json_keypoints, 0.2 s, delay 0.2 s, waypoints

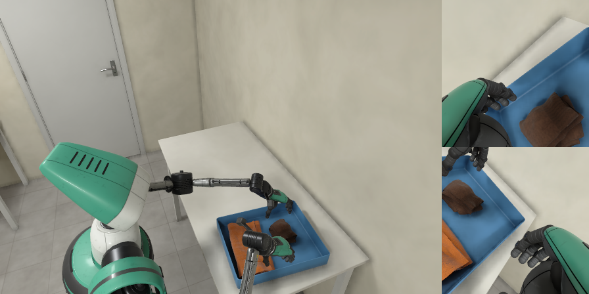R 529 -183 200, 1 0 -100, 98 18 1, 51, tips 15 14 124, 21 80 125, 4 79 125, -12 80 122, -28 82 109. L 690 46 134, 1 0 -100, -99 11 -1, 90, tips 15 6 124, 21 -99 125, 4 -100 125, -12 -100 121, -28 -98 106. Base. Camera 140 -702 1123, 30 77 -57, 93 -38 -3
{"right": {"points": [528.4, -182.4, 320.0, 494.4, -188.9, 199.8, 563.8, -176.5, 200.2], "thumb": [15.2, 13.8, 124.3], "index": [21.0, 79.7, 125.0], "middle": [3.9, 79.0, 125.1], "ring": [-12.4, 80.1, 121.6], "little": [-27.5, 82.1, 109.2]}, "left": {"points": [689.1, 46.2, 254.0, 635.4, 52.2, 133.5, 744.9, 39.7, 134.5], "thumb": [15.0, 5.9, 124.4], "index": [21.0, -99.1, 125.4], "middle": [3.9, -99.7, 125.3], "ring": [-12.4, -100.0, 121.3], "little": [-27.8, -98.3, 105.5]}, "base": [0.0, 0.0, 0.000]}

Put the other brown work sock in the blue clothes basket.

{"right": {"points": [529.0, -182.7, 319.6, 494.2, -188.9, 199.6, 563.8, -175.8, 199.6], "thumb": [15.3, 13.9, 124.4], "index": [21.0, 79.6, 125.0], "ring": [-12.4, 79.4, 122.1], "little": [-27.9, 82.4, 109.4]}, "left": {"points": [663.8, 77.3, 305.3, 610.0, 82.7, 184.8, 719.9, 70.0, 185.9], "thumb": [14.9, 6.4, 124.0], "index": [21.0, -100.6, 125.6], "middle": [3.6, -100.1, 125.1], "ring": [-12.6, -100.1, 121.7], "little": [-27.3, -99.5, 105.3]}, "base": [0.1, -0.6, 0.000]}
